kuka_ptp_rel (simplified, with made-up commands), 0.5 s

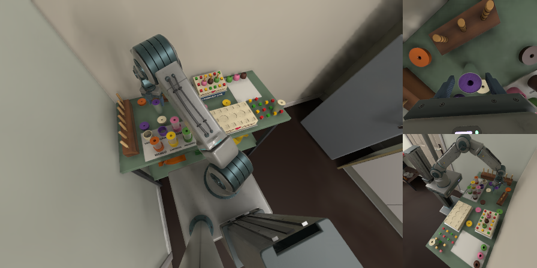R joints -23 49 -7 83 7 49 45, 625 189 84, 0 -1 -100, -52 -86 1, 73. Torso joints 540. Base. Camera -15 128 733, 45 -17 -88, -35 -94 0

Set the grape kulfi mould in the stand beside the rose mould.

PTP_REL {A1 0.01, A2 0.11, A3 0.01, A4 0.03, A5 0.01, A6 -0.15, A7 -0.03}
GRIP(42.5)
